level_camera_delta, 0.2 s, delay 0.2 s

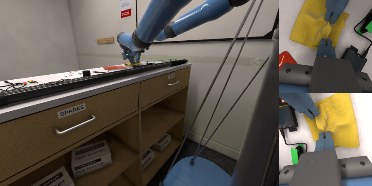R -21 106 1107, -15 95 -29, -69 10 71, 3. L -54 116 1044, 26 79 55, 91 -1 -41, 3. Camera 1041, -1 34 94, 100 2 0

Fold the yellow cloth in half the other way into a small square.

R487514506507500506497 L499505500499500500497
